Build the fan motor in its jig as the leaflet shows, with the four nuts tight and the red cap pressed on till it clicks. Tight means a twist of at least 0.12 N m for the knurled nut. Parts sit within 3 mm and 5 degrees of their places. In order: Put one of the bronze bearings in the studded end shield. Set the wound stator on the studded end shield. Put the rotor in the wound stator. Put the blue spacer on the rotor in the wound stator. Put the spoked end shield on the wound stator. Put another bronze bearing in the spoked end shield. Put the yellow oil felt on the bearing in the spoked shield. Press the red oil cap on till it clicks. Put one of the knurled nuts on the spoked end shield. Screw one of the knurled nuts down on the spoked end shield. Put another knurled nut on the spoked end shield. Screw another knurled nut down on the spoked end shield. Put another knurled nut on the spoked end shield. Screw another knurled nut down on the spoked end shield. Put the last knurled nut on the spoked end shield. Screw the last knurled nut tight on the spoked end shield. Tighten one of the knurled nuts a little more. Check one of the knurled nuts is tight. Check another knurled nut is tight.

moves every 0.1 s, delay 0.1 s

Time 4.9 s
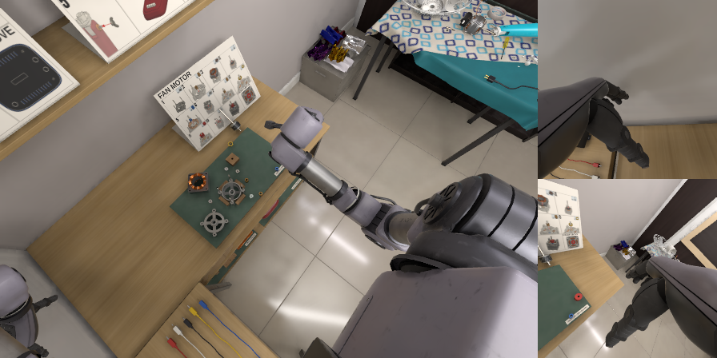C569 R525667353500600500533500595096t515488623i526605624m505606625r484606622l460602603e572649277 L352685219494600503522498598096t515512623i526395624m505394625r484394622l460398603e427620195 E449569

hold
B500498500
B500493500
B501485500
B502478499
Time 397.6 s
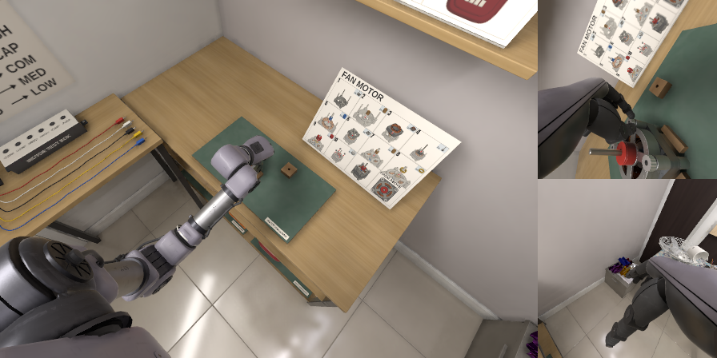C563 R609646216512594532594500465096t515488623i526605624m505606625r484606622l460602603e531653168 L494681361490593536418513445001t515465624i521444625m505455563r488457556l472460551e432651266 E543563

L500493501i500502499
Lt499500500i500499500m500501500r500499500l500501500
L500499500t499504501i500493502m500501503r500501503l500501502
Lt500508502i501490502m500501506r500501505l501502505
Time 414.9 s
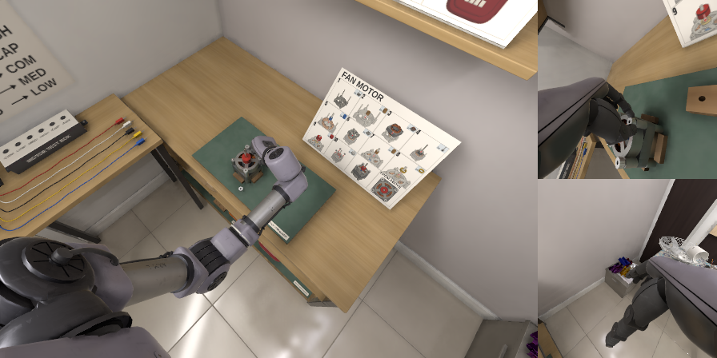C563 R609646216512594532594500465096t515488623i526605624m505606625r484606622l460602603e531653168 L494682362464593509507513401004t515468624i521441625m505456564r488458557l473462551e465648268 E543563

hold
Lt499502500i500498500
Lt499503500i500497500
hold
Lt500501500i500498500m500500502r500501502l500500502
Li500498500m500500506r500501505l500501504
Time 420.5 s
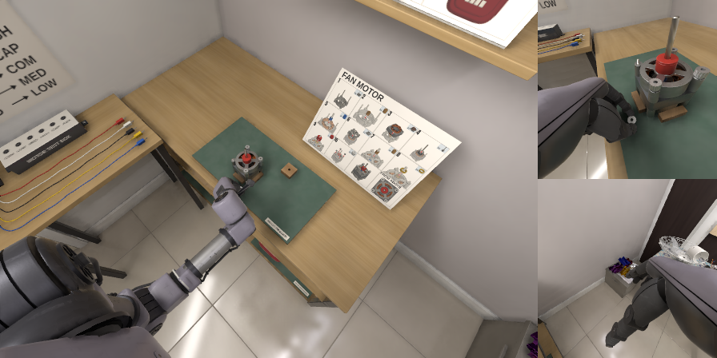C563 R609646216512594532594500465096t515488623i526605624m505606625r484606622l460602603e531653168 L474702341536590527574490433002t515466624i522440626m505457572r489460564l473462558e431653243 E543563

Lm500500497r500500497
hold
Lm500500497r500499497l500499498
L500500500
L500496500
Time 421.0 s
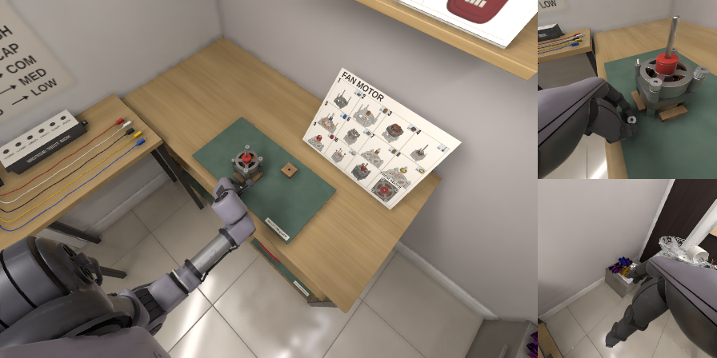C563 R609646216512594532594500465096t515488623i526605624m505606625r484606622l460602603e531653168 L474702341536590527574490433002t515466624i522440625m505457568r488459560l473462555e431653243 E543563

L500489500t500496499i499505499m500499499l500499499
L500481500i500504499
L500478500t501496499m500500501r500500501
L500485500l500501501
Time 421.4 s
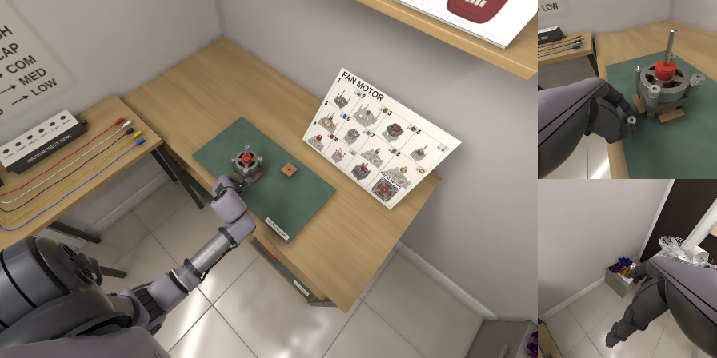C563 R609646216512594532594500465096t515488623i526605624m505606625r484606622l460602603e531653168 L474696341536590527574490433003t514466624i522440626m505456567r488459559l472461554e431653243 E543563

hold
hold
hold
L498485504500507500500
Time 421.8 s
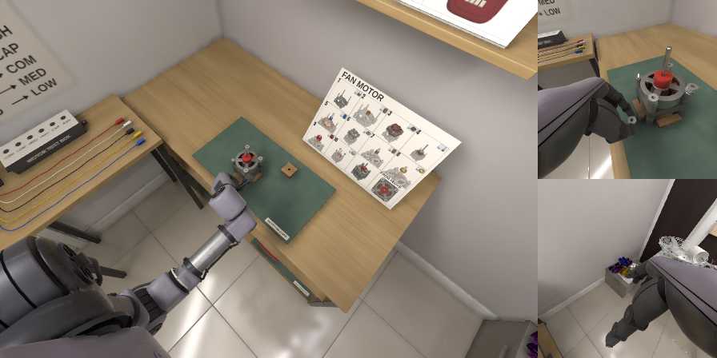C563 R609646216512594532594500465096t515488623i526605624m505606625r484606622l460602603e531653168 L474693341536590526574490433003t515466624i522440626m505456568r488459560l473462555e431653243 E543563

L497470508500515500500
L495465510500519500500
L495468511500519500500
L494472514500518500500
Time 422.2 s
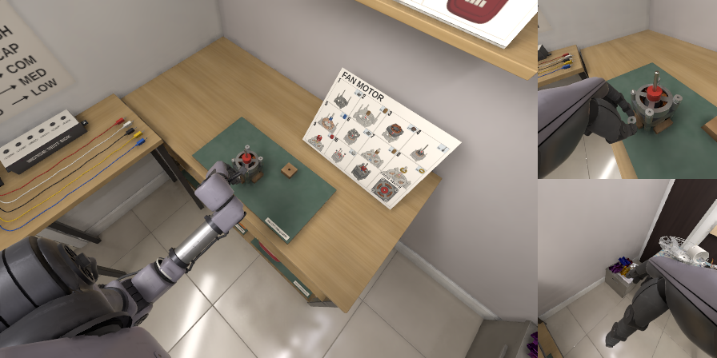C563 R609646216511594532594500465096t515488623i526605624m505606625r484606622l460602603e531653168 L473681344541590518558490419003t515466624i522440626m505456568r488459560l473462555e422652248 E543563

L492478518500518500500
L489486524500519500500
L487493529500519500500
L486497533500518500500
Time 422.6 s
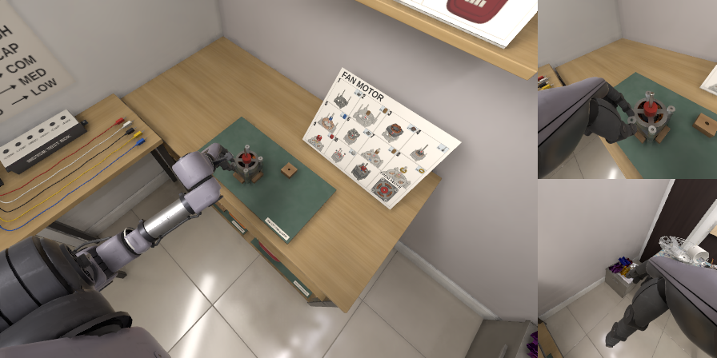C563 R609646216511594532594500465096t515488623i526605624m505606625r484606622l460602603e532653168 L469673354544590505530491405003t515466624i522440626m505456568r488459560l473462555e397639270 E543563

L486499532500517499500
L491500520500510499500t502495499i500505499
L496500507i500506498
L500501500500500500500m500500499r500500499l500500499
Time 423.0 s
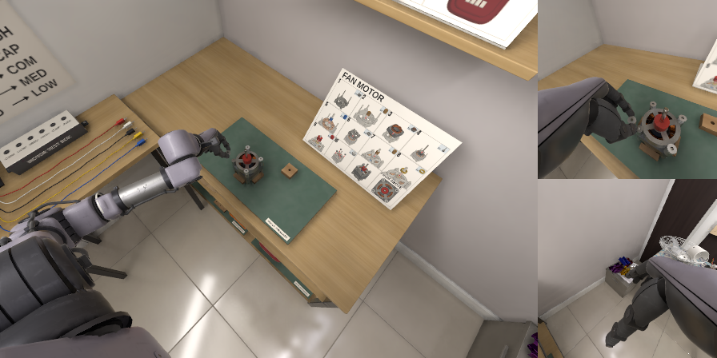C563 R609646216512594532594500465096t515488623i526605624m505606625r484606622l460602603e531653168 L465673362544590498514490401003t515466624i522440626m505456568r488459560l473462555e387627281 E543563

Lt501496499i500505499
L500501501i500504499r500500501
L503507500m500500501r500500501
L507513498l500500501
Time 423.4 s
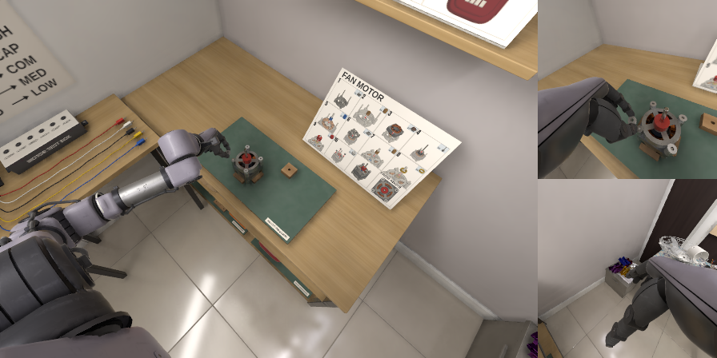C563 R609646216512594532594500465096t515488623i526605624m505606625r484606622l460602603e531653168 L465673362544590498514490401003t515466625i522440626m505456567r488459560l473462554e387627281 E543563

L509515498
L507514499
L504512500
L501510500
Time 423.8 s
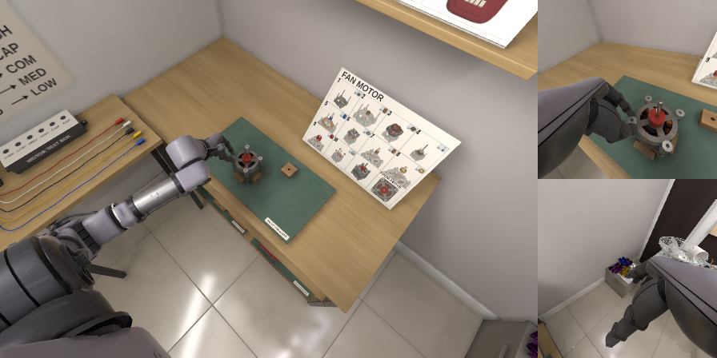C563 R609646216512594532594500465096t515488623i526605624m505606625r484606622l460602603e531653168 L468680362544590497514490401003t515466625i522440626m505456568r488459560l473462555e395636276 E543563

L500506500
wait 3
Lt500497499i499504499
Lt500499500i500501500
Lt500501500i500499500
hold
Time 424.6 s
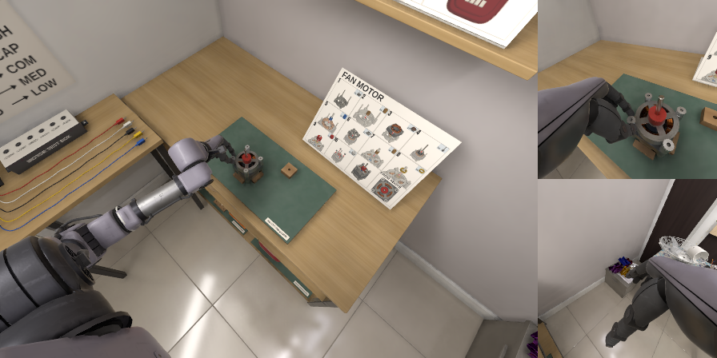C563 R609646216512594532594500465096t515488623i526605624m505606625r484606622l460602603e531653168 L468682362544590498514490401005t515467624i522438626m505456568r488459560l473462555e396637275 E543563

Lt500501500i500499500
Lt500502500i500499500
Lt500503500i500497500
Lt500504500i500496500
Li500498500m500500502r500500502l500500501
Lm500500504r500501503l500501503
Lm500500504r500501504l500501503
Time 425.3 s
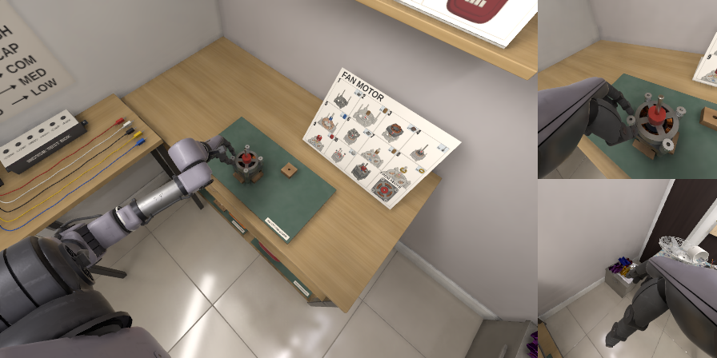C563 R609646216512594532594500465096t515488623i526605624m505606625r484606622l460602603e531653168 L468682362544590498514490401011t515471624i522435626m505456569r489459562l473462555e396637275 E543563

Li500501499m500500504r500501503l500500503
Lr500500502l500500502
hold
Lr500500501
L500500500499498501500
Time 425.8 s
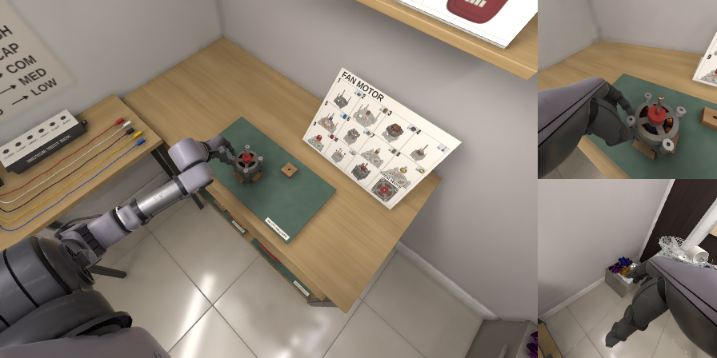C563 R609646216512594532594500465096t515488623i526605624m505606625r484606622l460602603e531653168 L468682362544590498514490401010t515471624i522436625m505456574r489460565l473462559e396637275 E543563

L500500500497486507500
L501499500495473514500
L504499499495466516500
L505499498496463515500
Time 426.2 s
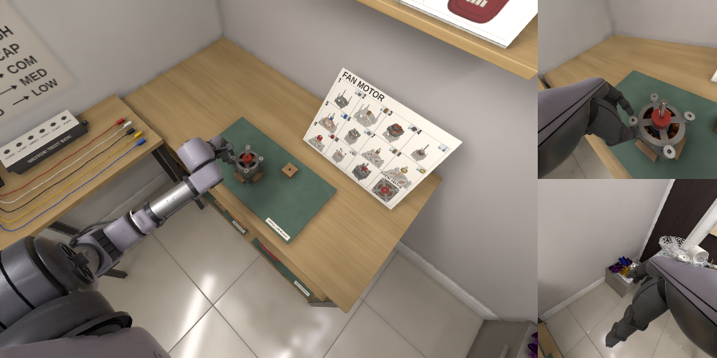C563 R609646216512594532594500465096t515488623i526605624m505606625r484606622l460602603e531653168 L468682362532595503541489410010t515471624i522436625m505456574r489460566l473462559e417647273 E543563

L504499497497463510500
L503500497498463504500
L502501498499464501500
L501502498500465501500
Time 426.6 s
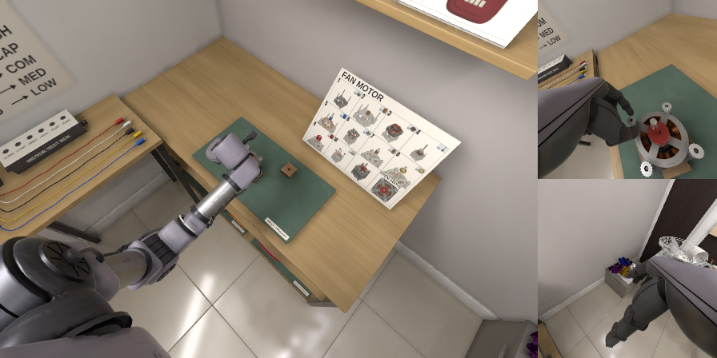C563 R609646216512594532594500465096t515488623i526605624m505606625r484606622l460602603e531653168 L469682361518598512583492445010t515471624i522436625m505456574r489460566l473462559e439650274 E543563

L501501499500478501500
L501500500500492501500
hold
hold
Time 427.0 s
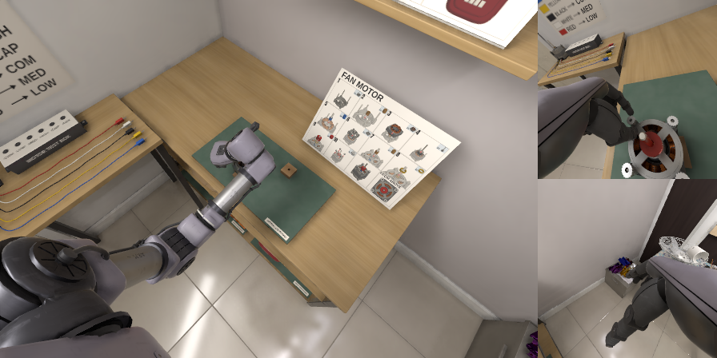C563 R609646216512594532594500465096t515488623i526605624m505606625r484606622l460602603e531653168 L469682361513598517595493469010t515471624i522436625m505456574r489460566l473462559e445649276 E543563

L500501500500501500500t500498500
L500501499t500495500i500504500
L500500499500501500500
L500500500500505500500i500504500
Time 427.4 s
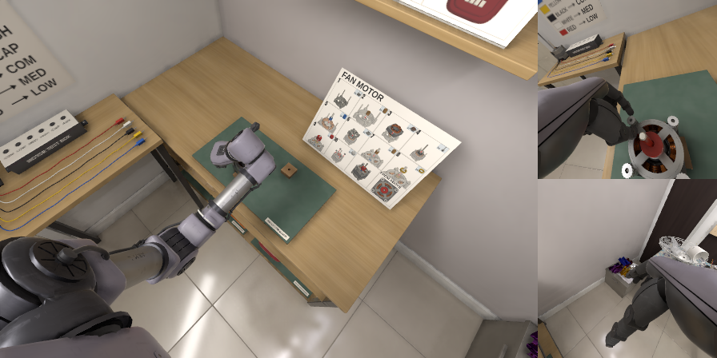C563 R609646216512594532594500465096t515488623i526605624m505606625r484606622l460602603e531653168 L469682361513598517595493468008t515470624i522437625m505456574r489460566l473462559e445649276 E543563

L499500502500524500500t500497499
L497500503500543500500t501492497i500507497m500500498r500500498l500500499
L496500502500552500500t502486495i499513495m500500497r500500497l500500497
L498500503500554500500t501484494i499514494m500500497
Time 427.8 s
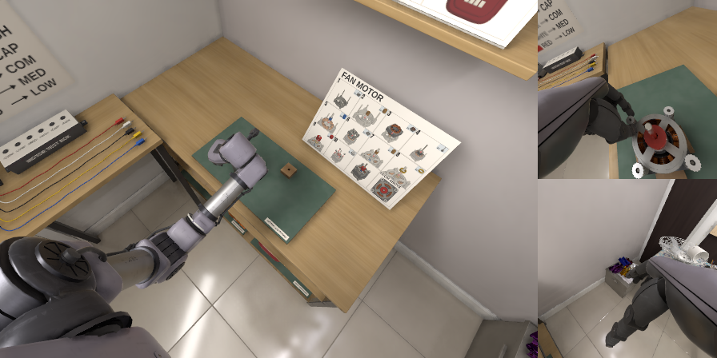C563 R609646216511594532594500465096t515488623i526605624m505606625r484606622l460602603e531653168 L469682361519598509572493431003t515467624i522441625m505456573r489460565l473462559e430650272 E543563

L499499503500554500500t501484495i499513495m500500497r500500497
L499499503500553499500m500500497r500500497l500500498
L500499503500554499500t503485495m500500497l500500498
L500499503500555499500m500500497r500500497l500500498
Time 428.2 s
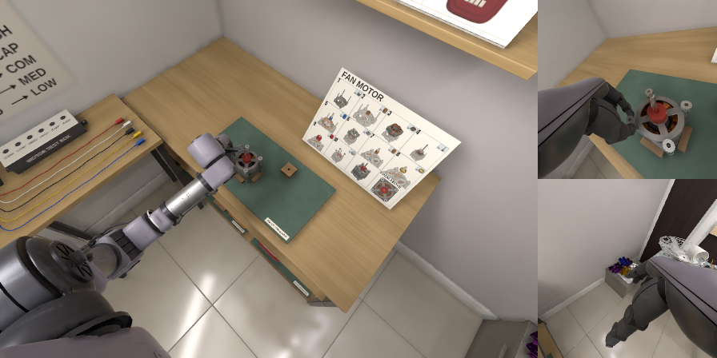C563 R609646216511594532594500465096t515488623i526605624m505606625r484606622l460602603e532653168 L469682362519598492500492400001t514465623i522441624m505456569r489460561l473462556e405640279 E543563

L501499503500554499500m500500497l500499498
L502499503500549499500
L501499502500531498500m500500497r500499498l500499498
hold
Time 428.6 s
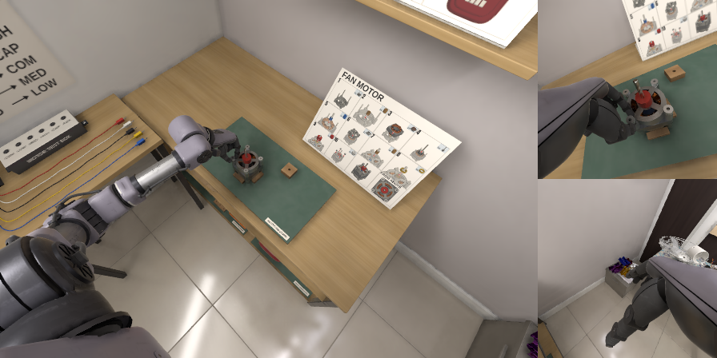C563 R609646216512594532594500465096t515488623i526605624m505606625r484606622l460602603e531653168 L469682363509598482432492427001t514465624i522441624m505456566r489460559l473462553e397629291 E543563

L500499501500502499500
Lm500499499r500499499l500499499
L500499501500500500500
Lt503489496i499510496
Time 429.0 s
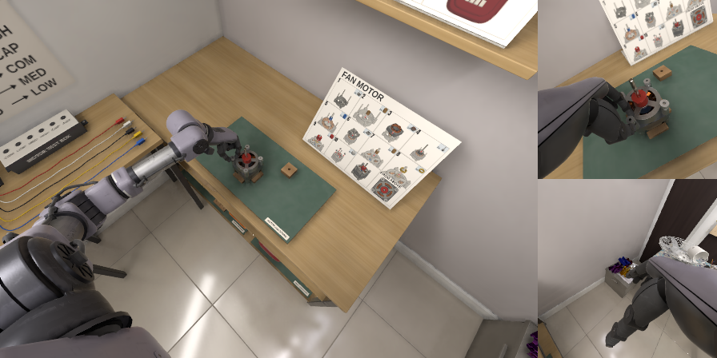C563 R609646216512594532594500465096t515488623i526605624m505606625r484606622l460602603e531653168 L469682363509598481429493430002t514465624i522441625m505455563r488458556l472460551e396629291 E543563

Lt501496499i500503499
L500499501500501500500t500501500i500499500m500501501r500501501l500501501
hold
L500500500500496500500i500499500
L499500499500476500500t500501500
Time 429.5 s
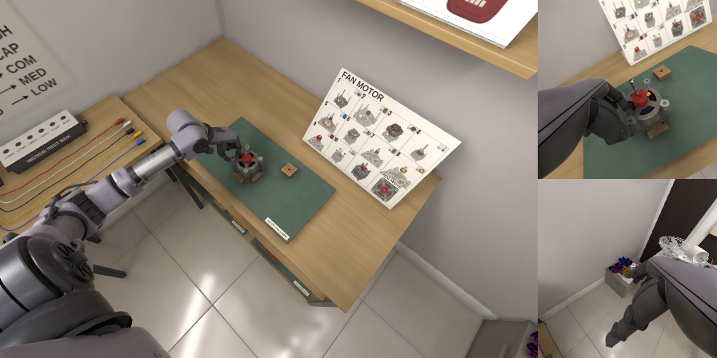C563 R609646216512594532594500465096t515488623i526605624m505606625r484606622l460602603e531653168 L469682363509598481430493429004t514467624i522439625m505456564r488459557l473461552e396629291 E543563

L498501498500457501500i500498500
L498501496500448500500i500499500
L499501496500446500500
L499500497500444500500t501502500m500500503r500500503l500501502
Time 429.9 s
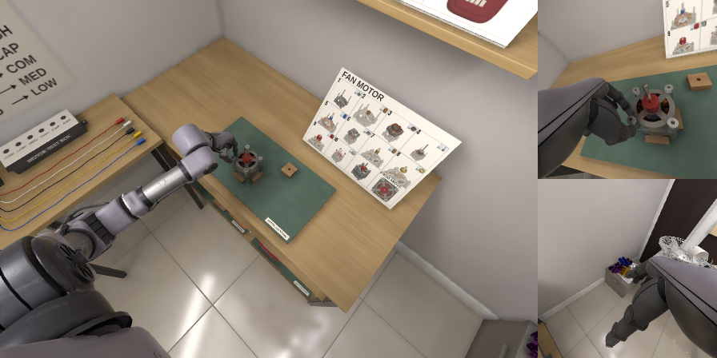C563 R609646216512594532594500465096t515488623i526605624m505606625r484606622l460602603e531653168 L468682362519598489484492402006t514468624i522438625m505456564r488459557l473461552e400636282 E543563

L501500496500446500500t501503500i500499500m500500505r500501504l500501504
L501501496500446501500m500500505r500501504
L501501497500446502500i500498501m500500505r500500504l500500504
L503500497500446501500m500500505r500500504l500500503
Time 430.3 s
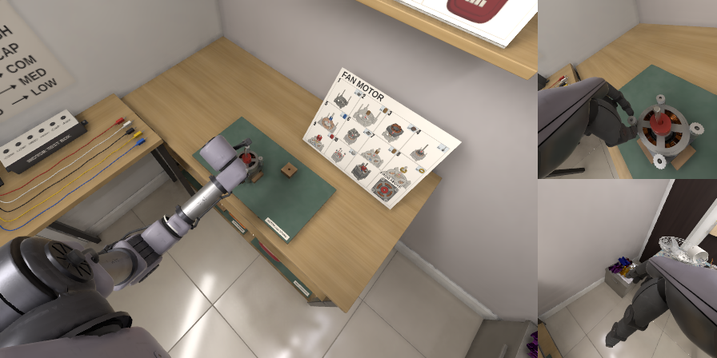C563 R609646215512594532594500465096t515488623i526605624m505606625r484606622l460602603e531653168 L468682361520598509569492428009t515471624i522437625m505457570r489460562l473462557e431650272 E543563

L503500497500450501500t500499501m500500504r500500504l500500503
L502500498499469502500t501496501i500504500m500500503
L500500499499489501500i500505500
Lt501496499i500505499
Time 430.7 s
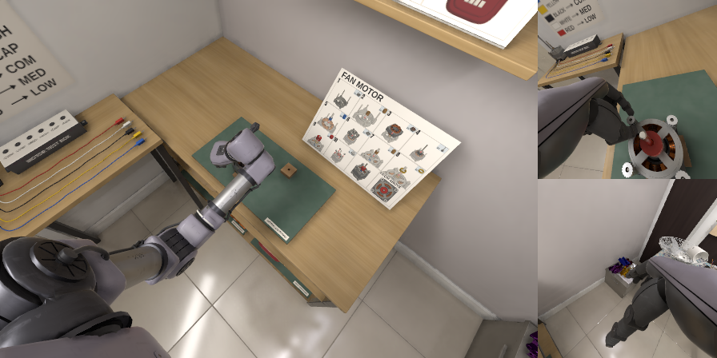C563 R609646216512594532594500465096t515488623i526605624m505606625r484606622l460602603e531653168 L469682361514598517594492468005t515468625i522439626m505457574r489460566l473462560e444649276 E543563

L499501500500505501500t500491497i499510497m500500498r500500498l500500498
L499501501500524500500t500498500i500501500m500499500r500500501l500501500
L498500502500543500500t500496499i500503499r500499500
L497500502500552500500t502491498i499510497m500500498r500500498l500500499
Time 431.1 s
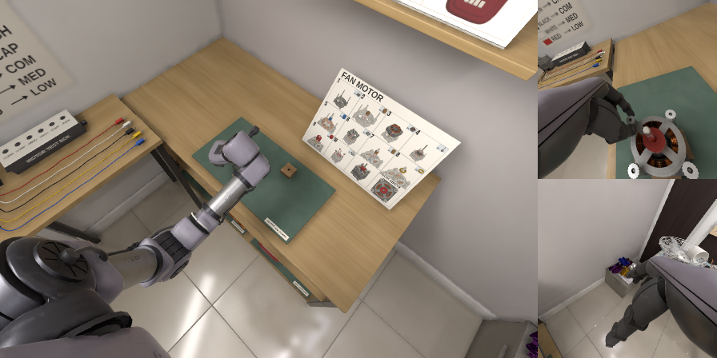C563 R609646216512594532594500465096t515488623i526605624m505606625r484606622l460602603e531653168 L469682361517598513584493446004t515467624i522440626m505456574r489460566l473463559e441650274 E543563

L498500503500553500500t502487496i499514495m500500497l500500497
L499500504500554500500t501489497i499511496m500500497r500500497
L500500503500553499500t501491497i499509497m500500497r500500497l500500498
L501499503500554499500t501493498i499507498m500500497r500500497l500500498
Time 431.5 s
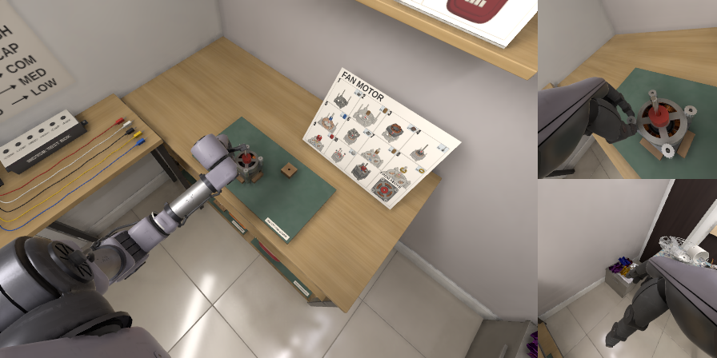C563 R609646216511594532594500465096t515488623i526605624m505606625r484606622l460602603e532653168 L469682362519598495509493401003t515466624i521442625m505456570r489460562l473463556e410644276 E543563

L501500502500553499500t502494498i500505498m500500497r500500497l500500498
L502500502499553499500t502495499i500505498m500500497l500499498
L502499502499550499500t501497499i499504498r500499499
L501498502500531498500t500497499i499506498m500500499l500499500
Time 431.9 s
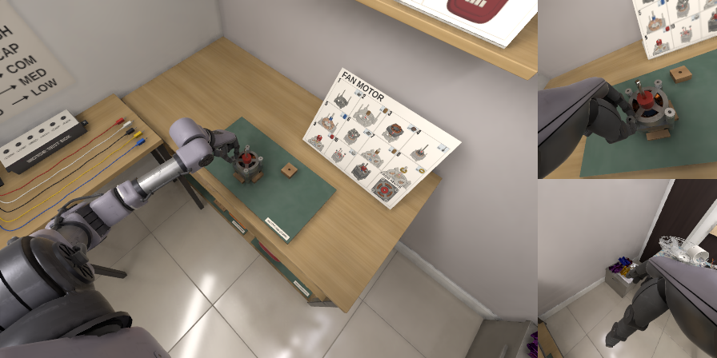C563 R609646216511594532594500465096t515488623i526605624m505606625r484606622l460602603e532653168 L469682362511598483443492418000t516464624i521442625m505456567r489460559l473462554e398633286 E543563

Lt500493498i499508498m500500499r500499499l500499499
L500500500t501488497i499510497m500500498r500499498
L500500500500500500500i499512496l500499498
Lt501491498i499509497m500499498r500499498
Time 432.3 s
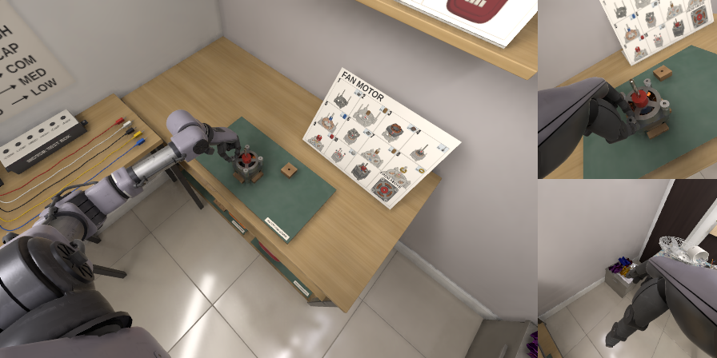C563 R609646216512594532594500465096t515488623i526605624m505606625r484606622l460602603e531653168 L469682363509598481429493430002t515465624i521442625m505456565r488458558l473461553e396629291 E543563

Lt501494498i499506498
Lt501498499i500502499m500500501r500500501
L500500500500501500500t500499500i500500499l500500501
Lt500499500i500500499
L500500500500496500500t500500499
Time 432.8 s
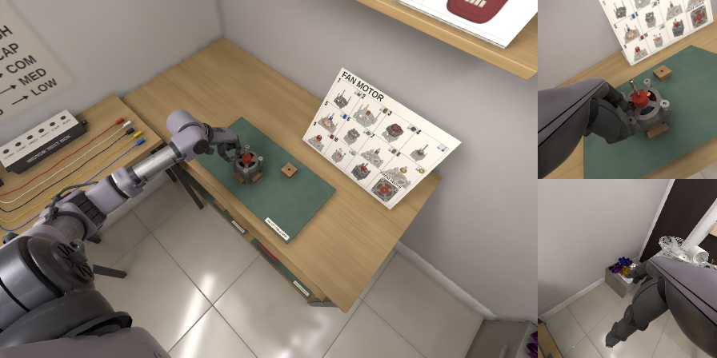C563 R609646216512594532594500465096t515488623i526605624m505606625r484606622l460602603e531653168 L469682363509598481429493430004t515467625i522440625m505456565r488458558l472461552e396629291 E543563

L499501499499476500500t500500499i500499500
L498501498499457500500t500502499i500497500
L498501496500448500500t500504500i500496501
L499500496501446500500i500497500
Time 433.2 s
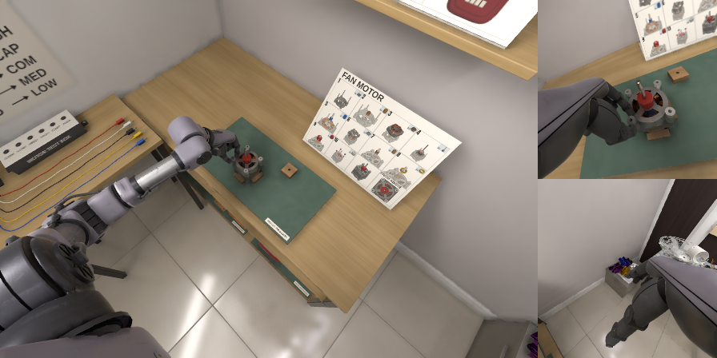C563 R609646216512594532594500465096t515488623i526605624m505606625r484606622l460602603e531653168 L469682363515598484456492411006t514468624i522439625m505456565r488458558l472461553e398633285 E543563

L500500497501446501500t500502500m500501504r500501503l500501503
L500500497500447501500m500500506r500501505l500501504
L501500497500446501500m500500506r500501505l500501504
L502500497500445501500m500500505r500501505l500501504
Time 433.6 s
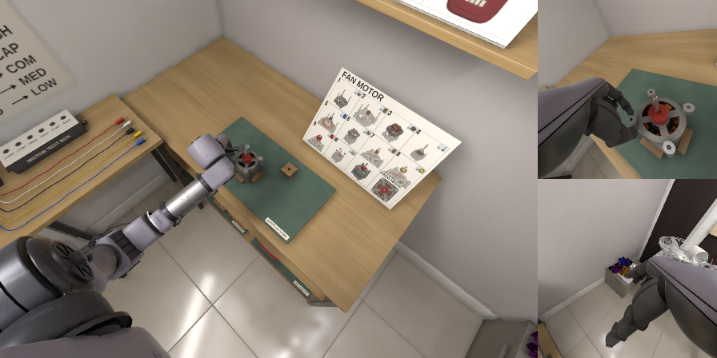C563 R609646216512594532594500465096t515488623i526605624m505606625r484606622l460602603e531653168 L468682362522598500534492406010t514471624i522436625m505456569r488459561l473462555e417647273 E543563

L503500497500446501500
L503500497500449501500m500500502
L502500498500470501500t501497500i500504500
L500500499499489501500
